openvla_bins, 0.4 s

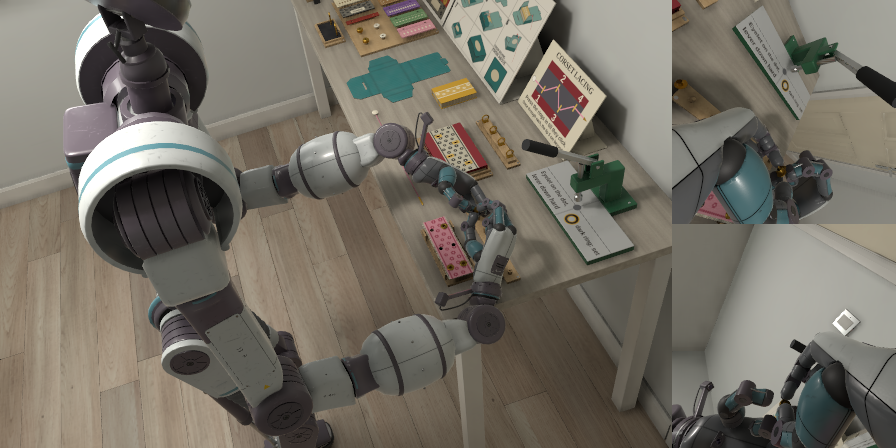R 307 -35 1563, -18 -75 63, 57 -60 -55, 1, tips 24 40 133, 27 68 136, 9 54 85. L 297 -24 1557, 27 67 -69, -79 -25 -56, 11, tips 24 -37 133, 26 -81 135, 9 -54 91. Base. Camera 1293, -17 -67 -72

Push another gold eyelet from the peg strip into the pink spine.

128 138 120 120 130 131 0 128 128 128 128 128 128 128 128 128 121 110 146 135 131 128 23 128 128 128 128 129 128 128 128 129 128 128 128
